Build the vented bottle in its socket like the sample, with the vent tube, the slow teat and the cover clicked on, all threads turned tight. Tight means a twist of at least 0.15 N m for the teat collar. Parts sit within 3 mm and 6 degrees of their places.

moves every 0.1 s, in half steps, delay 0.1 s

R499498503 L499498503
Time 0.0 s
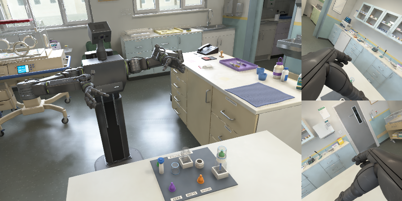C526 R433603476585529456456493410080t513490603i518589604m503590605r489590602l476588586e333596504 L524584512486530406401503516081t513510603i518411604m503411605r489410602l476412586e541597619

R499496503 L499496503
R499488503e500490500 L499488503e499490498
R498478501e500480500 L496476501e501478497
R496464501e500466500 L496464501e501464497
R496452501e500454500 L496452501e501452497
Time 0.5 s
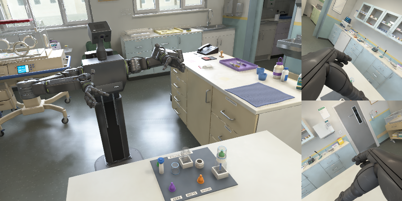C526 R433602476585529456456493410080t513490603i518589604m503590605r489590602l476588586e333594504 L525582512486530406401503516081t513510603i518411604m503411605r489410602l476412586e541596619

R497442503e500446500 L499442503e499444498
R499436503e500444500 L499436503e501444496
R499438503e502444499 L499438503e501446496
R499440503e500444500 L498440501e501444496
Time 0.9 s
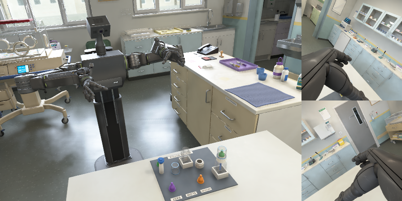C526 R433593476585529456456493410080t513490603i518589604m503590605r489590602l476588586e333586504 L525573512486530406401503516081t513510603i518411604m503411605r489410602l476412586e541588619

R498444501e500446500 L498442501e501446497
R498446501e500448500 L497446503e499446498
R498446501e500450500 L497446503e499448498
R497452503e500454500 L497452503e499452498
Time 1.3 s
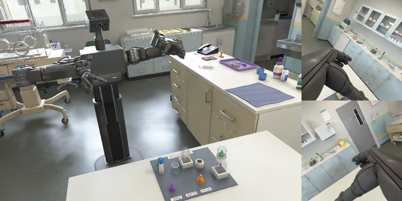C526 R433583476585529456457493410080t513490603i518589604m503590605r489590602l476588586e333576504 L525563512486530406401503516081t513510603i518411604m503411605r489410602l476412586e541578618

R497456503e500456500 L499454503e499454498
R497456503e500456500 L498456501e501456497
R498454501e502454499 L498454501e501454497
R498448501e502450499 L497448503e501450497
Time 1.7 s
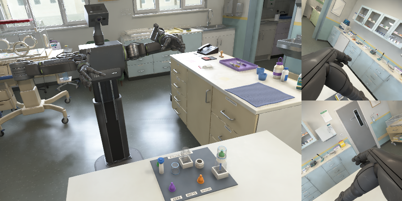C526 R433575476585529456456493410080t513490603i518589604m503590605r489590602l476588586e333568504 L525556512486530406401503516081t513510603i518411604m503411605r489410602l476412586e541571618

R499446503e502448499 L497444503e500446500
R499448503e500450500 L497446503e499448498
R497454503e500456500 L497454503e499454498
R496454501e500456500 L498454501e501456497
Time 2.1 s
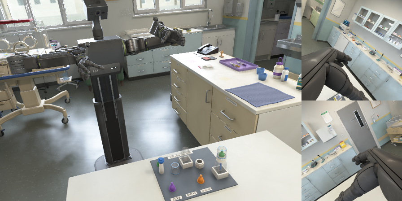C526 R433567476585529456456493410080t513490603i518589604m503590605r489590602l476588586e333560504 L525547512486530406401503516081t513510603i518411604m503411605r489410602l476412586e541562618

R496452501e500454500 L498452501e501452497
R499448503e502450499 L498448501e502448499
R499448503e502450499 L497448503e500448500
R499450503e502452499 L497450503e499452498
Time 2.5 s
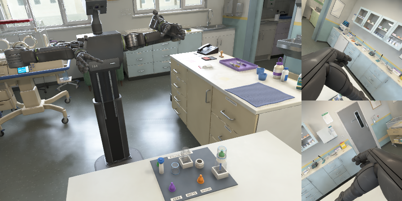C526 R433559476585529456456493410080t513490603i518589604m503590605r489590602l476588586e333552504 L525539512486530406401503516081t513510603i518411604m503411605r489410602l476412586e541554618

R497454503e500456500 L497454503e499456498
R497458503e500460500 L499458503e501458497
R496460501e499458498 L499460503e500456500
R498466501e501460497 L497466503e499456503
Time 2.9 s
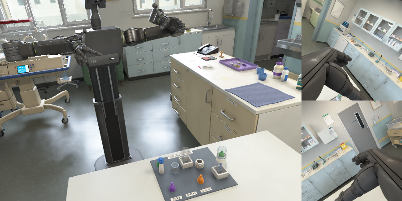C526 R433551476585529456456493410080t513490603i518589604m503590605r489590602l476588586e333544504 L525531512486530406401503516081t513510603i518411604m503411605r489410602l476412586e541546618

R498476501e502468499 L497474503
Re502486499
hold
L498498501
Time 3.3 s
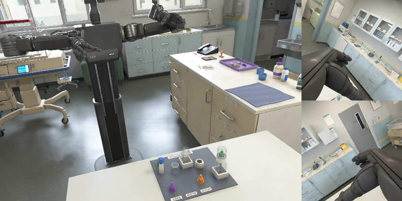C526 R433547476585529456456493410080t513490603i518589604m503590605r489590602l476588586e333539504 L525527512486530406401503516081t513510603i518411604m503411605r489410602l476412586e541541619

hold
hold
R497498503
hold
B504501500
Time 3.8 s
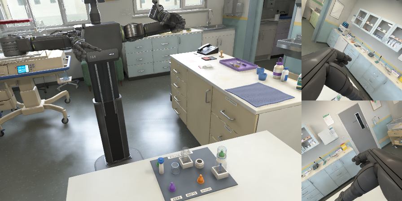C526 R433546475585529456456493410080t513490603i518589604m503590605r489590602l476588586e333539504 L525527512486530406401503516081t513510603i518411604m503411605r489410602l476412586e541541619

B512503500
B522505500
L504502492 B532507500
B540509500
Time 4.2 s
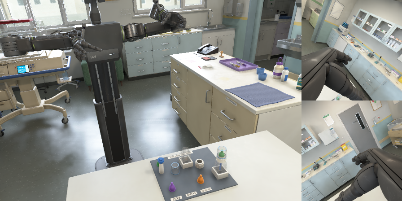C526 R435546473585529456456493410080t513490603i518589604m503590605r489590602l476588586e336539500 L526526510486530406401504516081t513510603i518411604m503411605r489410602l476412586e544541615

B546511500
B550512501
B553512501
B553512500
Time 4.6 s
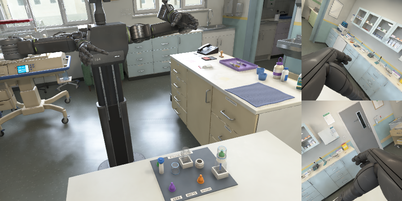C526 R447547455585529457457493410080t513490603i518589604m503590605r489590602l476588586e346539484 L538527491486530406401503516081t513510603i518411604m503411605r489410602l476412586e554540599

B551511500
B547510500
B541509500
B533508500
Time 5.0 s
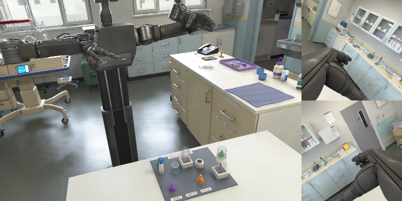C526 R459547436585530457457493410080t513490603i518589604m503590605r489590602l476588586e358539465 L550527473486530406401503516081t513510603i518411604m503411605r489410602l476412586e566541580

B525506500
B515504500
hold
hold
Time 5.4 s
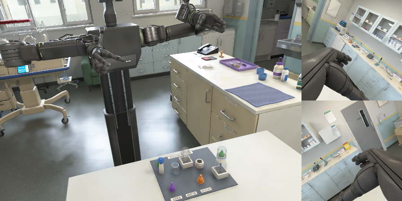C526 R465547426585530457457493410080t513490603i518589604m503590605r489590602l476588586e364539455 L557527463486530406401503516081t513510603i518411604m503411605r489410602l476412586e573541571

hold
hold
hold
hold
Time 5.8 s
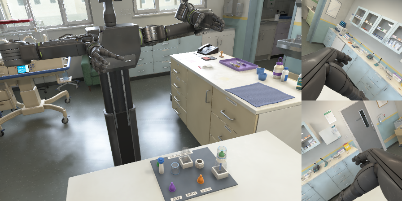C526 R464546428585529456457493410080t513490603i518589604m503590605r489590602l476588586e365539455 L555526465486530406401504516081t513510603i518411604m503411605r489410602l476412586e573541571

hold
hold
hold
hold
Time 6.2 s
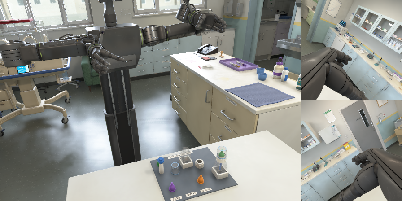C526 R465547426585530457457493410080t513490603i518589604m503590605r489590602l476588586e365539455 L556527463486530406401503516081t513510603i518411604m503411605r489410602l476412586e573541570

hold
hold
hold
Lm500502500
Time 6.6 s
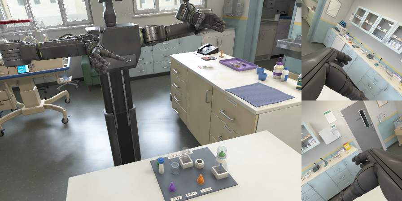C526 R465546427585529457457493410080t513490603i518589604m503590605r489590602l476588586e365539455 L556527464486530406401503516081t513510603i518411604m503411605r489410602l476412586e573541570

Li498500500m500517498r500511501l500503502
Li496500500m500540486r500539494l501520506
Li496500500m501548466r501552474l505547495
Li497500500m502534461r502542458l506552471
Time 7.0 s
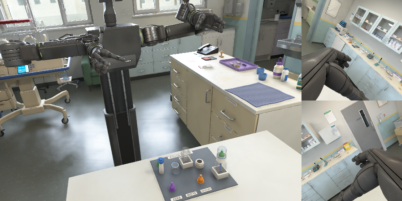C526 R465546427585529457457493410080t513490603i518589604m503590605r489590602l476588586e365539455 L556527463486530406401503516077t513510603i516411604m503430603r489425603l477418589e573541570

Lm502514471r502519461l504533461
Lr500504478l501510472
Lr501500492l500499487
Lm500500499
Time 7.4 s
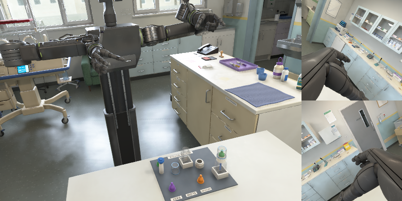C526 R465546427585529457457493410080t513490603i518589604m503590605r489590602l476588586e365539455 L556527463486530406401503516061t513511603i513411604m505463563r491466559l482468556e573541570

L496498501r500500498l500499497
L492502496501502497500r500500499
L484506485504506492500
L475514471507512489500
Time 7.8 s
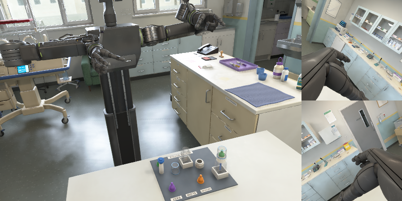C526 R465546427585529457457493410080t513490603i518589604m503590605r489590602l476588586e365539455 L556527463486530406401504516061t513511603i513411604m505463563r492466556l482467551e573540570

L462520458509518484500e503500456
L451530445510524481500e503506444
L437540436511528477500e504520428
L425552427513534476500e500526417
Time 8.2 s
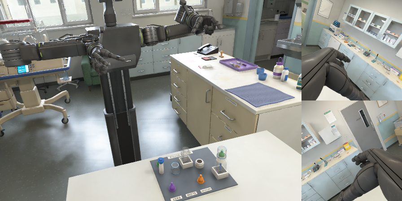C526 R465546427585529456457493410080t513490603i518589604m503590605r489590602l476588586e365539455 L550530457480536409404510525061t513511603i513411604m505463563r492466556l482467551e573540564

L413564423511538477500e497540410
Re500498500 L404576422510540480500e492558407
L396588424508542482500e486582407
L392600430505544485500e474602409
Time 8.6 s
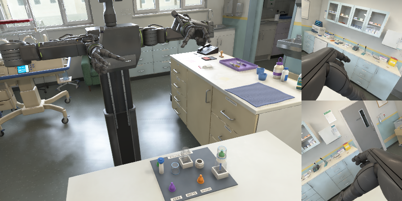C526 R465546427585529456457493410080t513490603i518589604m503590605r489590602l476588586e365539455 L537541444468546417413520545061t513511603i513411604m505463562r492466556l482467551e573546550

L390608437505542490500e465622419
L396616446501538496500e450642433
L404622458501532502500e436658451
L416630468498526507500e421668475
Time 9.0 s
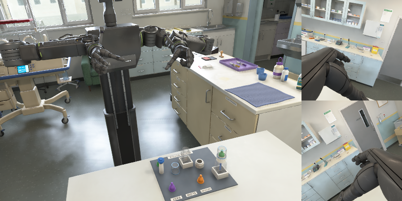C526 R465546427585529456457493410080t513490603i518589604m503590605r489590602l476588586e365539455 L518559432452551429428524565061t513511603i513411604m505463562r492466556l482467551e568565535

L434636481499518509500e407670501
L452646492500508511500e394666525
L470654504504500511500e383656548
L485662518508492510500e378642567
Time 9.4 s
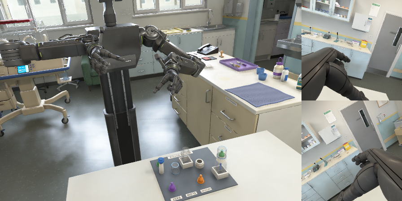C526 R465546427585529457457493410080t513490603i518589604m503590605r489590602l476588586e365538455 L506581428441549435436522574061t513511603i513411604m505463562r492466556l482467551e554593534

L497670533512486509500e372622582
L507674549515482507500e372602593
L511674562518480504500e376580598
L513668572522478501500e381560596
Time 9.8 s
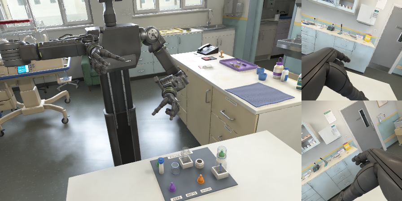C526 R465546427585529457457493410080t513490603i518589604m503590605r489590602l476588586e365539455 L504609432442549435431514571061t513511603i513411604m505463562r492466556l482467551e533614546

L513656578523480500500e392542590
L512640581523482498500e403526579
L511620577521484499500e419516569
L507596568518488498500e433508556
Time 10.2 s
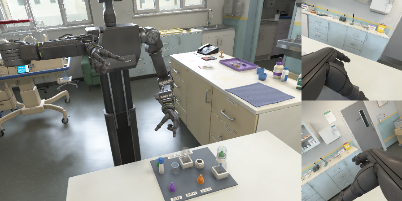C526 R464546427585529457457493410080t513490603i518589604m503590605r489590602l476588586e365539455 L507636444449557435424505564061t513511603i513411604m505463562r492466556l482467551e515623562

L504570554514490497500
L500544536510494499500
L501522521
hold
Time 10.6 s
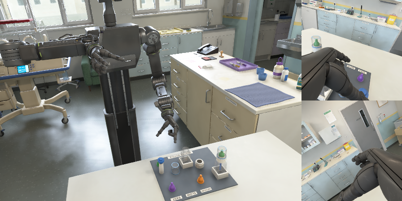C526 R464546427585529457457493410080t513490603i518589604m503590605r489590602l476588586e365539455 L508650453454563438420501560061t513511603i513411604m505463562r492466556l482467551e506624570

hold
hold
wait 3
L499496503
hold
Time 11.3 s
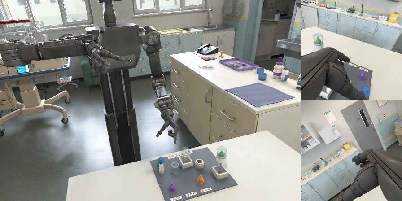C526 R464546427585529457457493410080t513490603i518589604m503590605r489590602l476588586e365539455 L508651454454564438419500559061t513511603i513411604m505463562r492466556l482467551e505624571

hold
hold
L494518496t500497501i500502501e504500492
L490536489l501500499e507502485
L485550482t500492502i500507502m500500498r500500499l501500498e510502475
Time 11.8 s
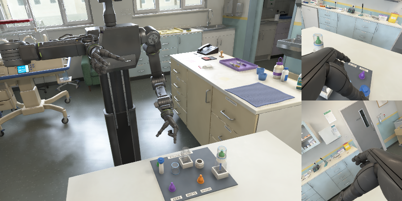C526 R464546427585529457457493410080t513490603i518589604m503590605r489590602l476588586e365539455 L508651454454564438419500559060t513510603i513411604m505463562r492466556l482467551e505624571

L486554479t500497501i500503501m499500500r500500499l501500500e507502472
L484556480t500493500i500507500m500500501r499500500e497502469
L484556480t500494499i500509499m500500501r500500501e487504469
L482554479t500490499
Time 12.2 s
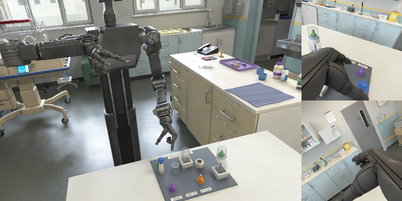C526 R465546427585529456457493410080t513490603i518589604m503590605r489590602l476588586e365539455 L506661451454564438419500559051t513504605i513418606m505463562r492466555l483467550e506624567

L481552477t500490500i500510500
L479546476t500494500i500506500
L480536473t500493500i500508500
L485524482t500490500i500510500
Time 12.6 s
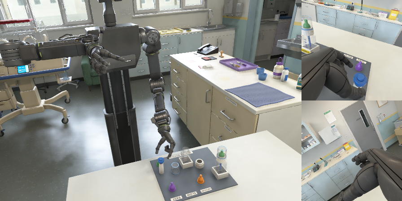C526 R464546427585529456457493410080t513490603i518589604m503590605r489590602l476588586e365539455 L502670447454564438420500559033t513493605i513431606m505463563r492466556l483467550e502625561

L492512490t500490500i500512500
Lt500490500i500510500
Lt500491500
Lt500499500i500504499r500500499l500500499
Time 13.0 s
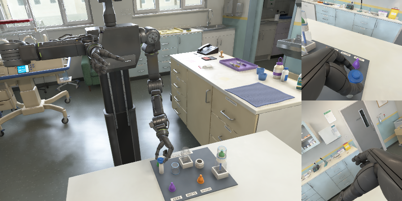C526 R464546427585529457457493410080t513490603i518589604m503590605r489590602l476588586e365539455 L500673444454564438420500559018t513483605i513441606m505463562r492466556l483467550e499625557

Lt500494498i501510497m500500498r500500498l500500498
Lt501489497i502515495m500500497r500500497
Lt501487497l500500498
L499480503t501485497i502516496m500500497r500500498l501500498
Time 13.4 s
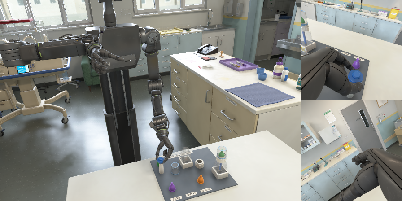C526 R464546427585529457457493410080t513490603i518589604m503590605r489590602l476588586e365539455 L500673444454564438420500559016t513482604i513443605m505463561r492466554l482467549e499625557

L499450503i502515496r500500498
L499412503m500500497r500500498l501500498
L501382502r500500498l500500498e545496518
L526380512500494500500e569492520
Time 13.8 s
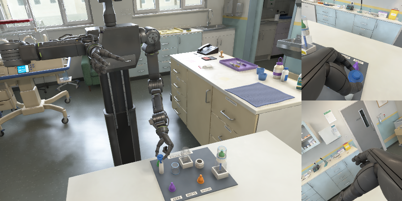C526 R464546427585529457457493410080t513490603i518589604m503590605r489590602l476588586e365539455 L500666444454564438419500559016t513482604i513444605m505463558r492466552l483467547e500625559

L568404529500482500500m500500498r500500498l500500498e568492529
L607436544498470501500e546492541
L633460557498462501500e523494545
L633476557498460501500m500500498r500499498l500499499e502496540
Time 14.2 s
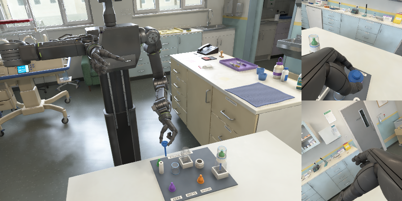C526 R464547427585529457457493410080t513490603i518589604m503590605r489590602l476588586e365539455 L509650447460564435415499552016t513482604i513444605m505463555r492467549l482467545e510624564

L617484549500464500500
L585490535499474498500
L548496521
Lm500499499r499499499l500499499
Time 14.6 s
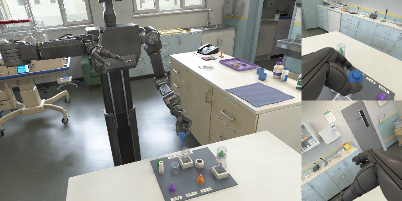C526 R465546427585529457457493410080t513490603i518589604m503590605r489590602l476588586e365539455 L529646455473564428406499534016t513482604i513444605m505463553r492466548l482466544e511623570

hold
L501500502500498500500
hold
hold
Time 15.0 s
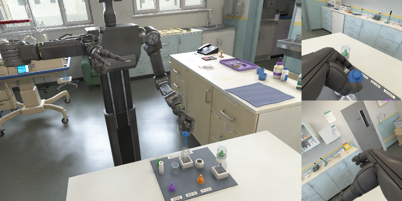C526 R465546427585529457457493410080t513490603i518589604m503590605r489590602l476588586e365539455 L532646456475564427405500532016t513482604i513444605m505462553r491465547l482465543e510623571

L501522502501500502500
L503546501
L503572501501500504500e495502493
L501584502e506500492
